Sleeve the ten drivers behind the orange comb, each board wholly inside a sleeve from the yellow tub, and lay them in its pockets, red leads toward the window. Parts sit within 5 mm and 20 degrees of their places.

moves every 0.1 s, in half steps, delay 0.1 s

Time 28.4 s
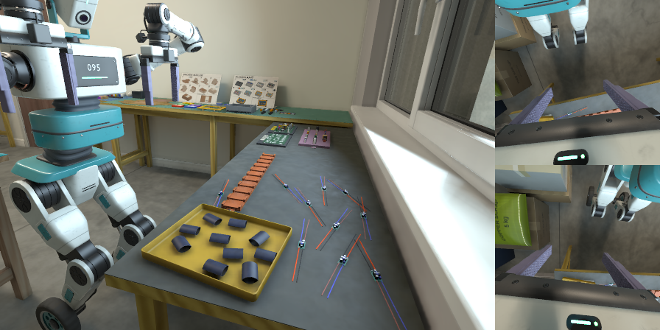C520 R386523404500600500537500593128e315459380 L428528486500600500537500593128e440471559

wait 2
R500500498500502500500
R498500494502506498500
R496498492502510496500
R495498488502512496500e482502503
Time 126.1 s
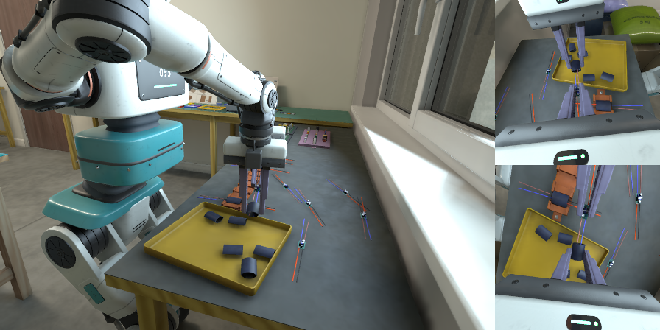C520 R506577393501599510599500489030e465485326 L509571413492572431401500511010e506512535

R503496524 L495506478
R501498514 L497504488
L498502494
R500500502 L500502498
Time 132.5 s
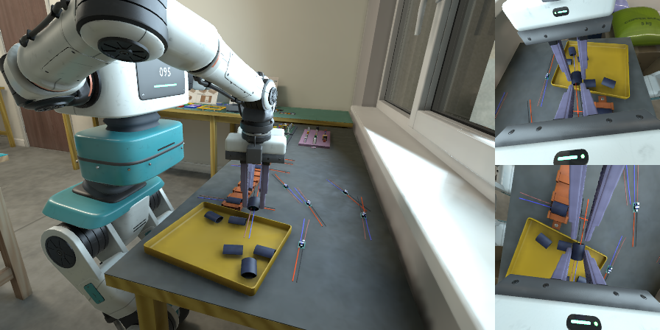C520 R506577397501599511599500487030e468484330 L508570409492572431401500511017e509513531

R490500540498548502500 L532490544498496502505
R488500553496566502500 L562500541496490502500
R485500565496580502500e527468571 L590502540494482500500
R481500571496586502500e526468581 L608504543492478500500e479502525
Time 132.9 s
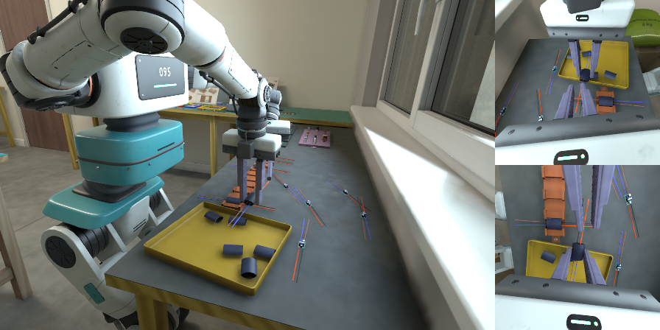C520 R504577405503600507589500455030e472481338 L516567419495571429400500507017e502512540

R481498569496586504500e524474583 L616512543490478500500e483504517
R483498569498586506500e520480581 L606530539492480500500
R483502569500586504500 L585550532494482500500
R483506567500584504500 L555558521496488498500
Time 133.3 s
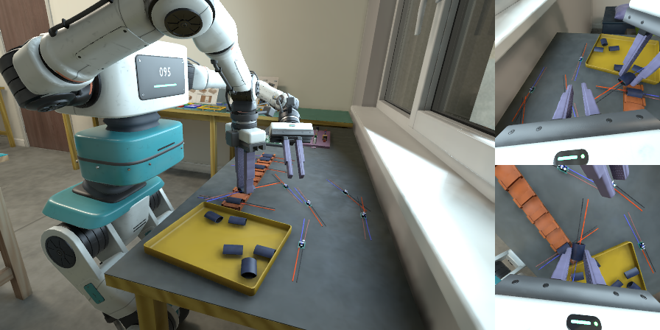C520 R500576421503600501544500410030e477475356 L539570429506566425400500491022e499513544

R483510563500578504500 L532554511498492498500
R488518551502564504500 L514538505
R490528538502548502500 L504520500
R493530524502530502500 L500508498
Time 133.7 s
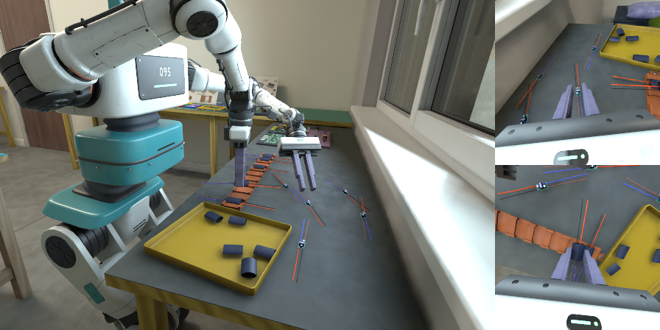C520 R497579435501600500488500401030e479474371 L548581432511564424401500485022e499518542

R497526514500516500500
R500516504500508500500
R500508502
hold
